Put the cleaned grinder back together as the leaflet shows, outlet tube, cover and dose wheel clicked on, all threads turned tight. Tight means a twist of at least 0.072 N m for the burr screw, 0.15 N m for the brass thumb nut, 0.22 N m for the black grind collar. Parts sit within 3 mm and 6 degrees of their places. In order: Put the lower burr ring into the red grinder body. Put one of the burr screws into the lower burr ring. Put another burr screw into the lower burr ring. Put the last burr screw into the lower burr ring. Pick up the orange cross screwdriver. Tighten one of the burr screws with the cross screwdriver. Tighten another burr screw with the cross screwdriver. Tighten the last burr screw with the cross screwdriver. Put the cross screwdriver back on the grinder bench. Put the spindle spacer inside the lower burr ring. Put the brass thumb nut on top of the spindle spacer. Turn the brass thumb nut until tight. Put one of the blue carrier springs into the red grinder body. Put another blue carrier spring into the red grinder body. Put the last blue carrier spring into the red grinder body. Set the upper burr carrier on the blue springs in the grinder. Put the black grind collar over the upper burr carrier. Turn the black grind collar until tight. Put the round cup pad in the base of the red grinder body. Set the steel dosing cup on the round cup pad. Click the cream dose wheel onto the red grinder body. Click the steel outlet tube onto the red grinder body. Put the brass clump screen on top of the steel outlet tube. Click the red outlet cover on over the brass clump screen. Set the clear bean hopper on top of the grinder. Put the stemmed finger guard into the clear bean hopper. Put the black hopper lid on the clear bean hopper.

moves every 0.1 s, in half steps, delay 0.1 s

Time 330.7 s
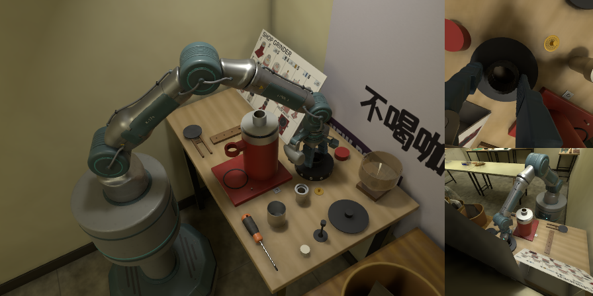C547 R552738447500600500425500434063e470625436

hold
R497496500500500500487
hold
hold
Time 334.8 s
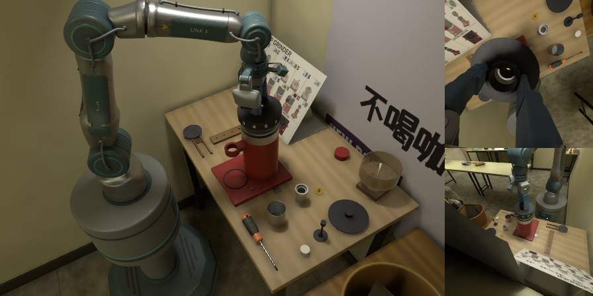C547 R507671443500600501470501405056e414589431

R498516501
R498510501
R498506501
R496504501
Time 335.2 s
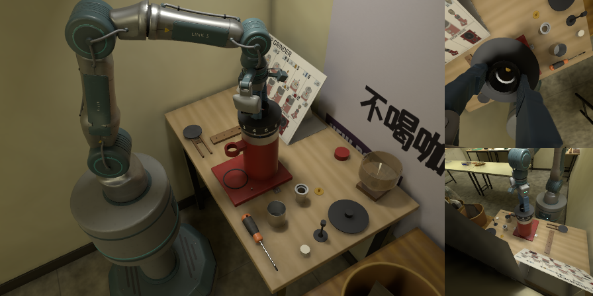C547 R507674443500600501470501405056e415589431

R498504501
hold
hold
hold
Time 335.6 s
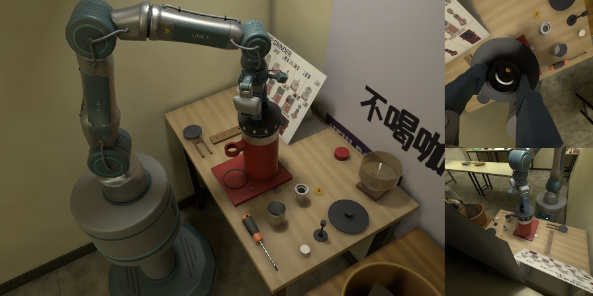C547 R507675443500600501470501405056e415589431

R496508499
R496520499
R497526499
R498522501
R498516501
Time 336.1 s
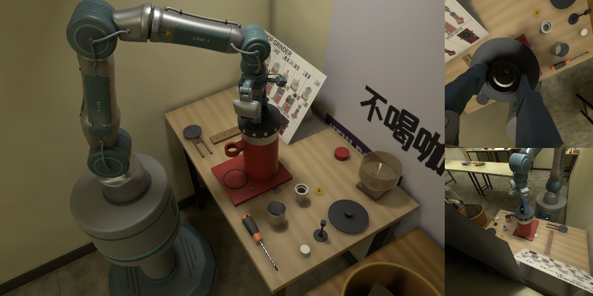C547 R506679443500600501470501405056e416589431

R498510501
hold
R498502501500500500500
R497500499
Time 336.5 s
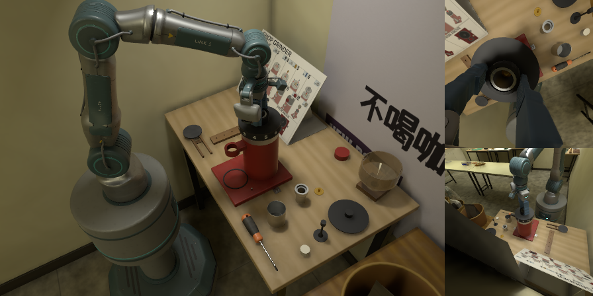C547 R507681443500600501470501405057e417589431

hold
hold
R487498506500546500500
R476498512500594500500
R476498519500622500500
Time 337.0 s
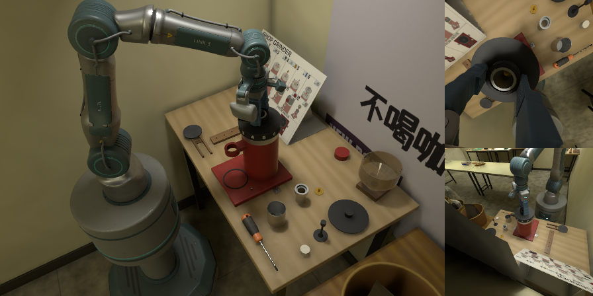C547 R505681444500600501452501412056e416589431

R479498522503620500500
R484498526503618500500
R490498529502620501500
R497498528502622501500
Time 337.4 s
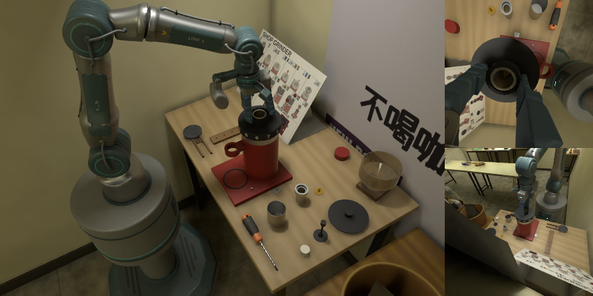C547 R502681449501600500401501487056e413588432

R501498528502622500500
R506498526502620500500
R512498524502620499500
R518498520502620499500
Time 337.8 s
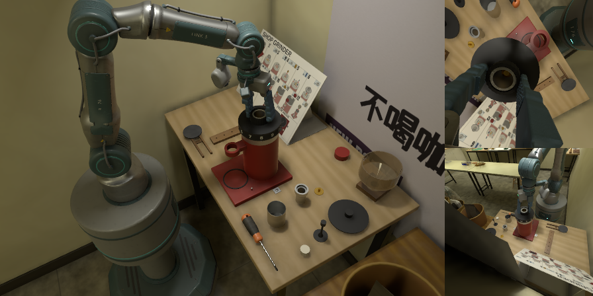C547 R504681455501600499425501566056e415589433

R520498514502622499500
R523498510501622498500
R525498503501622498500
R525498497502622500500
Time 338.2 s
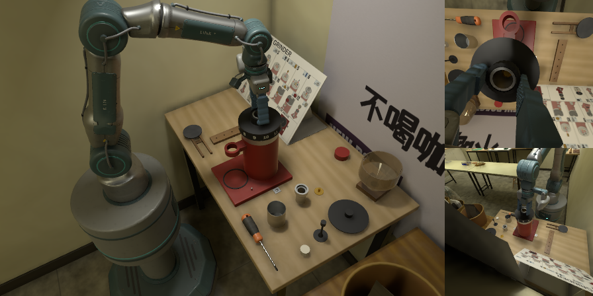C547 R508681457500600499488501599056e419590435

R524498492502622500500
R521498485500622500500
R518498481500622500500
R512498476500622500500
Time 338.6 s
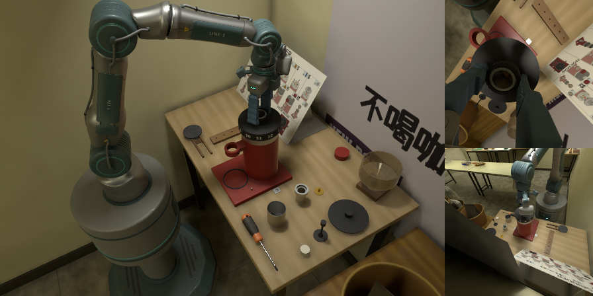C547 R514681455499600500574501567056e425592435

R507498474500622500500
R503498471500622500500
R497498472500622500500
R491498473500622500500
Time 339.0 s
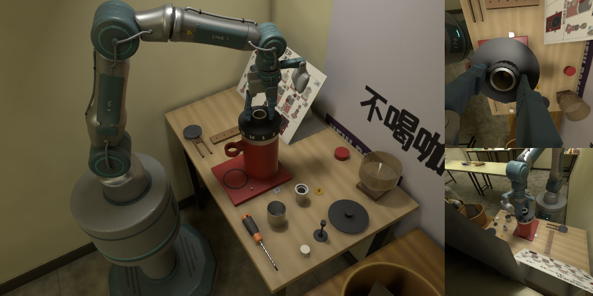C547 R516681450499600500600501500056e426592434

R485498474500620500500
R480498477500620500500
R477498481501614502500
R482498489500574503500
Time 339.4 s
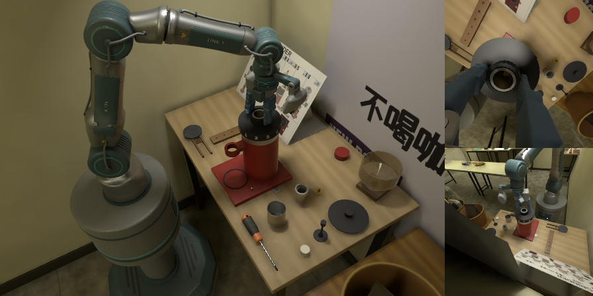C547 R513681445500600501566500425056e423591432

R491498496500530503500
hold
hold
R497498501500500500512
hold
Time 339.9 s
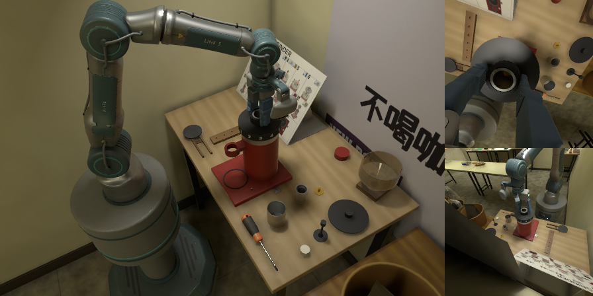C547 R512681444500600500548500412056e422591431

hold
hold
hold
R499498497
R503498495500494500500
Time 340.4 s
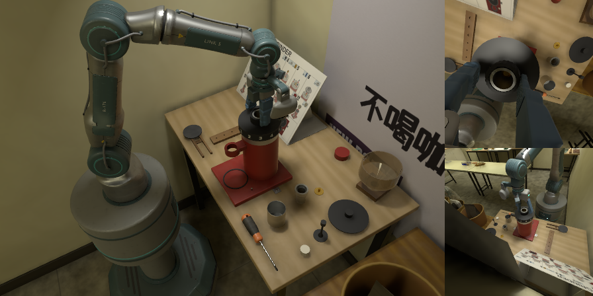C547 R512681444500600500548500412068e422591431

R512498504500454500500
R519498515500408500500
R519498525500380500500
R515498530500376500500
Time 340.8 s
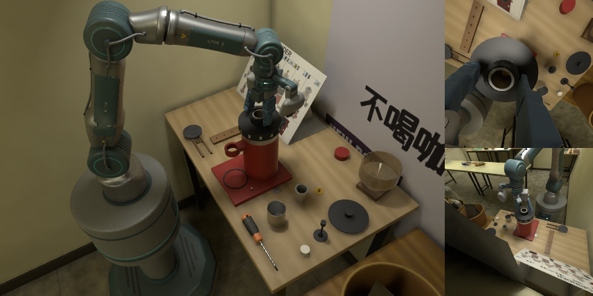C547 R515681445499600500579501438068e426592432

R507496533500376500500
R500496536501376497500
R492498533502376498500
R485498531500376500500
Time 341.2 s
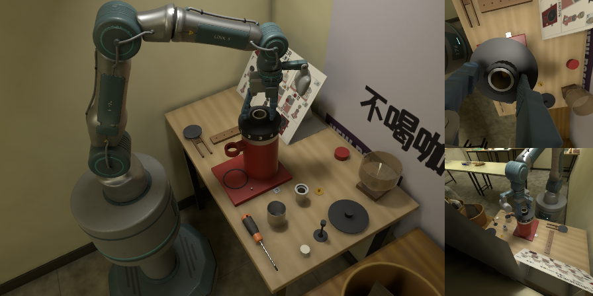C547 R517681452500600499598500520068e426592435

R481498528500376500500
R476498526500376500500
R470498519501376499500
R465496513500376500500
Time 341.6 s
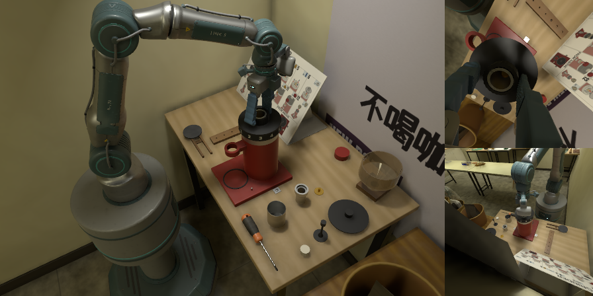C547 R514682457500600499558501582068e424592436

R463496505501376502500
R463498497500376502500
R466498489500376500500
R467498482500376500500
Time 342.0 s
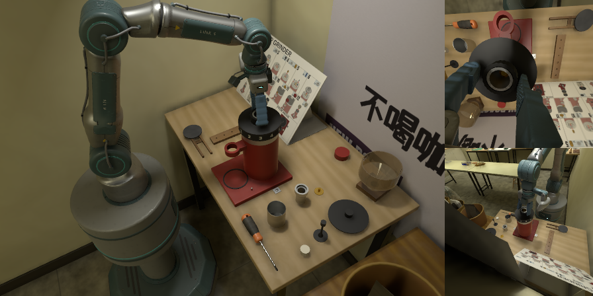C547 R506682458501600499465501594068e417589434

R471496477500376500500
R478498473500376500500
R485498469500376500500
R492498466498376501500
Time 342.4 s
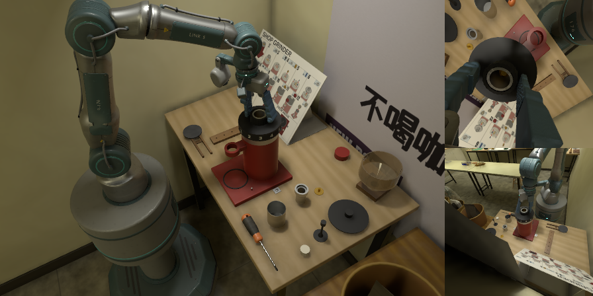C547 R502681454501600501410501544068e413588433

R499498465498376500500
R505498468498384500495
R506498481500424500500
R506498496500468500482
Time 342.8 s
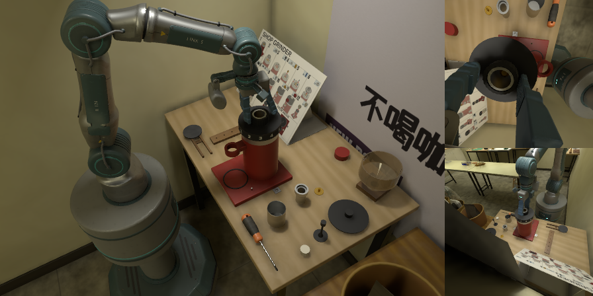C547 R502681446500600501411501455068e412588431

hold
R496498500
hold
hold
R496498500498500499490
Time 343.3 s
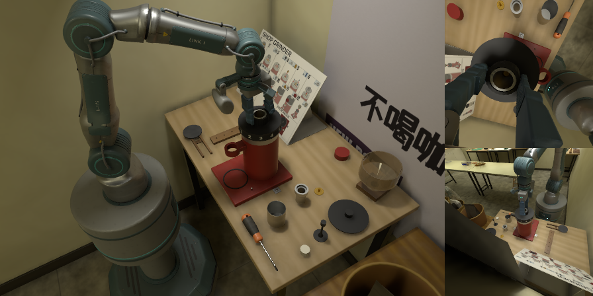C547 R503681447500600501414501450057e413588431

hold
hold
R491498511500548500500
R490498522500596500500
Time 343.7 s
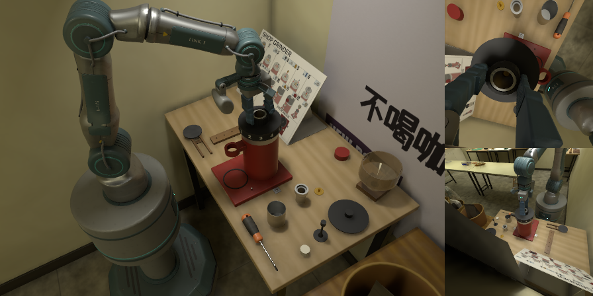C547 R503681447500600501414501450056e413588431

R493498530500624500500
R499498531500624500500
R506498528502624500500
R512498526502624500500
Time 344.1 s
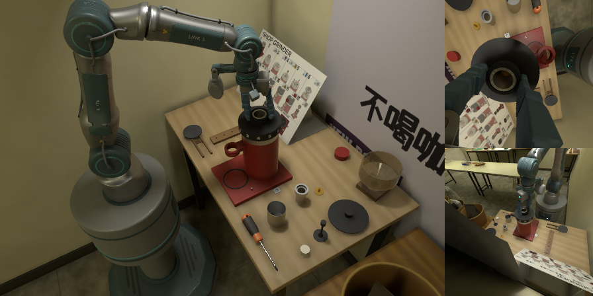C547 R502681452501600500405501531056e414589433

R516498521502624499500
R520498517503624500500
R524498512503624500500
R526498507503624499500
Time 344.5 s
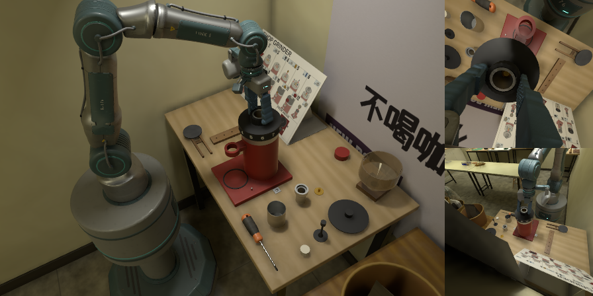C547 R506682456501600499452501588056e417589434

R525498499502624501500
R524498493502624500500
R522498486502624500500
R521498481500624500500
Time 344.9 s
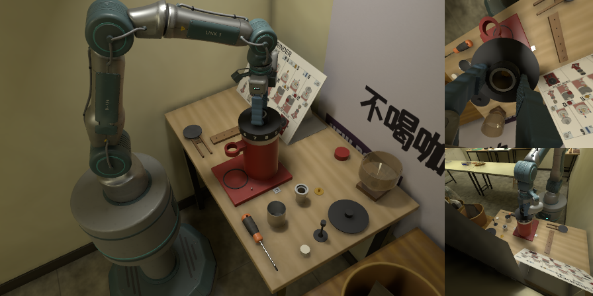C547 R512682456500600499545501589056e424592435

R515498476500624500500
R510498473500624500500
R503500472500624500500
R498500470500624500500
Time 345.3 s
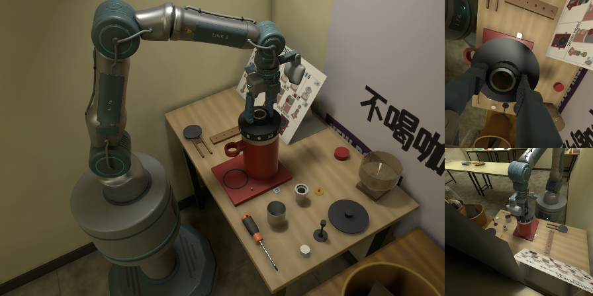C547 R516682452499600500594501534056e426592434

R490500470500624500500
R485500473500624500500
R479500475500624500500
R477500481498616501500
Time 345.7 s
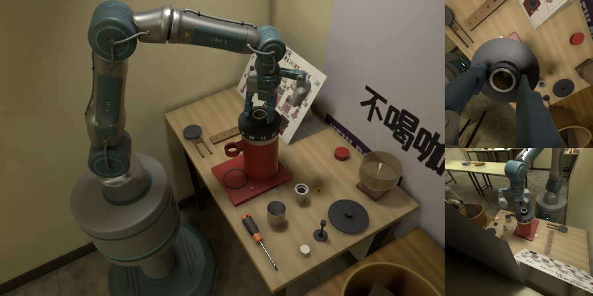C547 R515682446499600500587501450056e425592432

R482498489499576501500
hold
R496498500499504502500
hold
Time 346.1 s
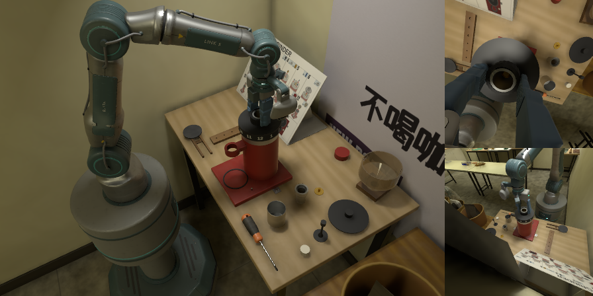C547 R512682444500600501547501412056e422591432

hold
R497498501500500500512
hold
hold
hold
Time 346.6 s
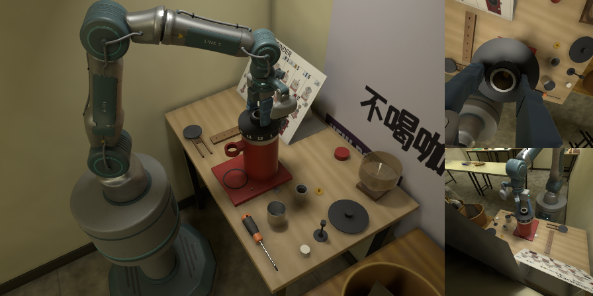C547 R512682444500600501547501412068e422591431

R498498499
R500498496
R505498498500474500500
R516498508500428500500
R520498521500390500500
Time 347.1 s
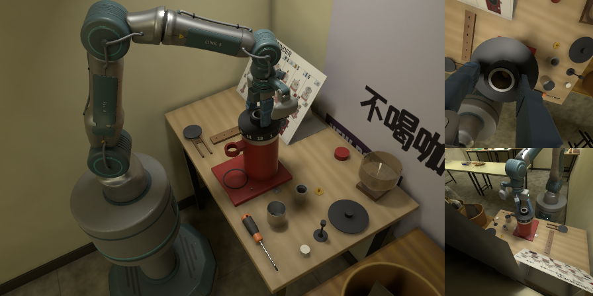C547 R513682443500600500557501418068e424591432

R518498528500378500500
R512498531500376500500
R505496533499376498500
R496498534500376498500
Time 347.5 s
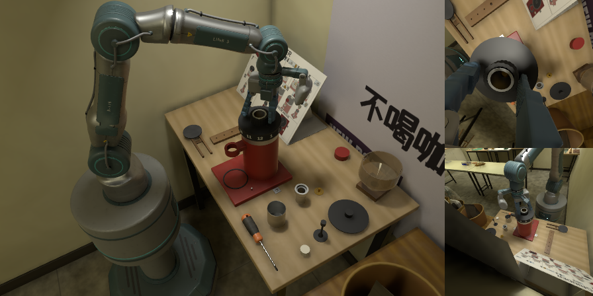C547 R517682448499600500597501477068e427593433

R489498534502376500500
R482498531502376500500
R477498527502376501500
R472496522501376498500
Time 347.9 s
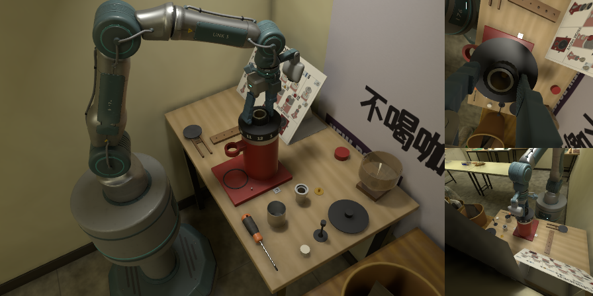C547 R515682455500600499581501559068e426592435

R468496515501376499500
R463498507500376500500
R463498501500376500500
R465498495500376500500
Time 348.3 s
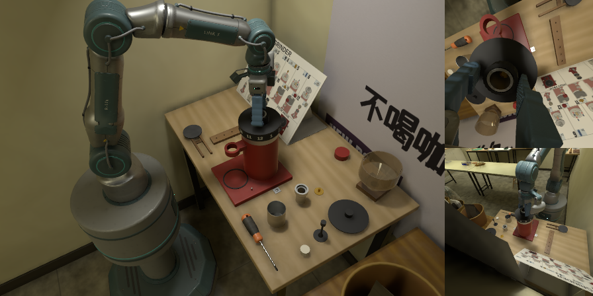C547 R508682458501600499497501600068e419590435

R468496485500376500500
R472498479499376502500
R474496474500376500500
R480498472500376500500
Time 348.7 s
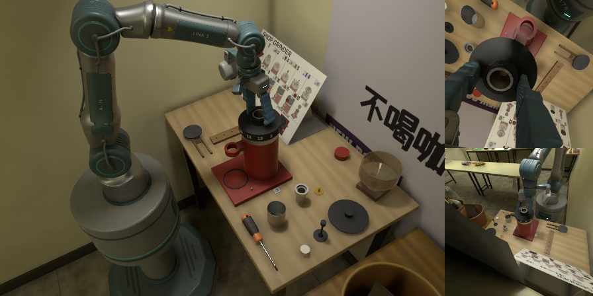C547 R503682456501600500429501571068e415589433

R487498468500376500500
R496498465498376501500
R503498465498376500500
R506498472498402498495
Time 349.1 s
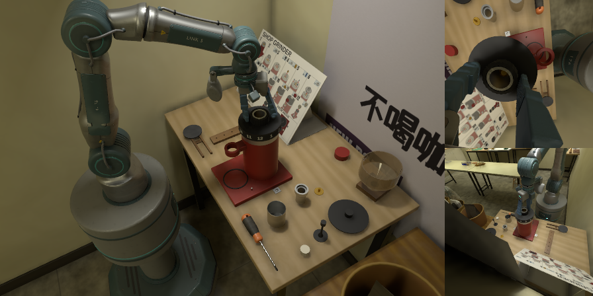C547 R501682450500600501400501492068e412588432

R508498488500446500500
R504498500500484500482
hold
R496498500498502499500
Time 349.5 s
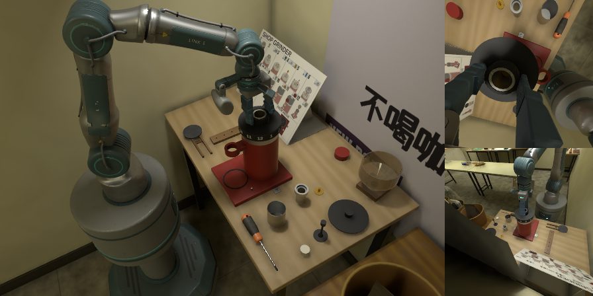C547 R503682447500600501414501449057e413588431

hold
hold
R496498500500500500490
hold
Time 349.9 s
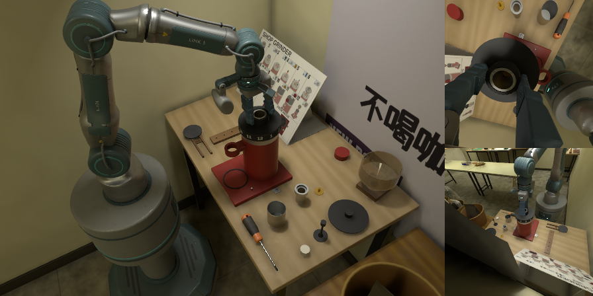C547 R503682447501600501414501449057e413588431

hold
R493498512500548500500
R490500522500596500500
R493500530500624500500
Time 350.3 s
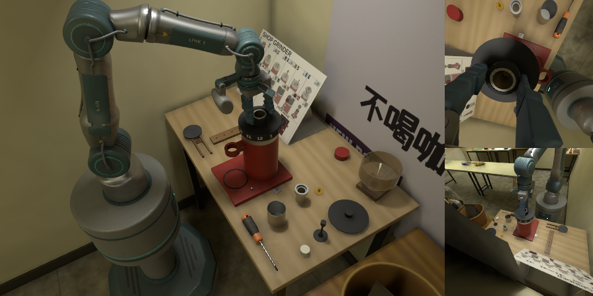C547 R502682447501600501409501458057e413588431

R500500531502624500500
R506500530504624500500
R512500528504622499500
R517500523502622499500
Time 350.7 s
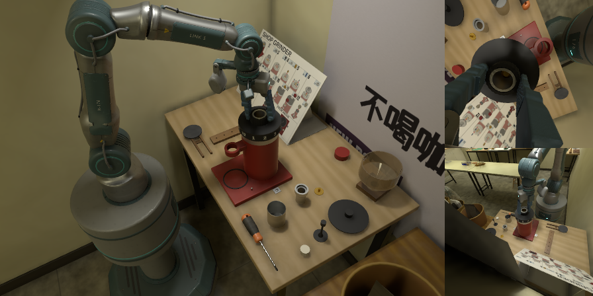C547 R503682454501600499414501551056e415589433

R522500519503624500500
R525500514503624500500
R526500507503624499500
R527500499502624499500
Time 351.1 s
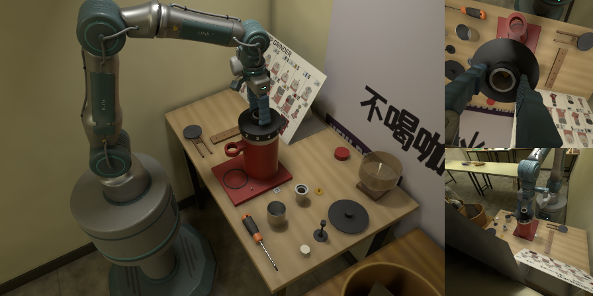C547 R508682457500600499483501598056e420590435

R526500494502624498500
R524500486502624498500
R521500481502624499500
R515500476502624499500
